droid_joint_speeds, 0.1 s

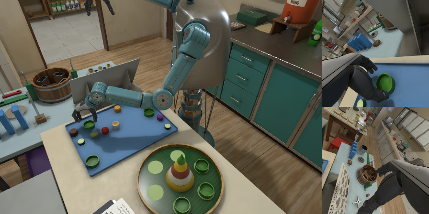R joints 114 0 -62 75 63 -110 66, 504 35 479, 0 0 -100, 100 0 0, 96, tips 15 -12 123, 21 106 124, 4 106 125. L joints 35 28 -10 79 34 -67 -6, 593 346 55, 1 0 -100, -99 16 -1, 64, tips 15 -7 125, 21 -86 125, 4 -87 125. Torso joints 326. Base. Camera 240 1146 813, -2 -76 -65, -100 3 0

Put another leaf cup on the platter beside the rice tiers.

[0.00, 0.00, 0.00, 0.00, 0.00, 0.00, 0.00, 0.00, 0.000, 0.000, 0.000, 0.000, 0.000, 0.000, 0.000, 0.000, 0.000, -0.06, -0.07, -0.03, -0.22, -0.02, 0.25, -0.10, 0.36, 0.000, -0.023, 0.000, 0.001, 0.024, 0.000, -0.001, 0.028, 0.000, 0.000, 0.000, 0.000, 0.00]
